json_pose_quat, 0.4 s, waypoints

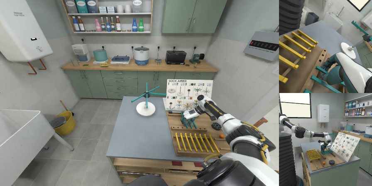R 312 -572 44, -5 3 -100, 48 88 0, 11, tips 15 34 125, 24 59 126, 7 60 126, -10 40 66, -21 39 60. Base. Camera 69 -45 692, 72 -34 -60, -43 -90 0
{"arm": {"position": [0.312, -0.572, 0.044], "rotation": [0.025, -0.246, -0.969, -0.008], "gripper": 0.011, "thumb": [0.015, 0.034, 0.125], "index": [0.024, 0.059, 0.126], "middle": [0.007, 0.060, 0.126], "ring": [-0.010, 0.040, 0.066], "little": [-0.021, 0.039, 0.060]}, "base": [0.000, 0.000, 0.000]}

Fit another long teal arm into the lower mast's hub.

{"arm": {"position": [0.313, -0.572, 0.044], "rotation": [0.027, -0.246, -0.969, -0.004], "gripper": 0.000, "thumb": [0.015, 0.040, 0.124], "index": [0.024, 0.052, 0.126], "middle": [0.007, 0.054, 0.125]}}
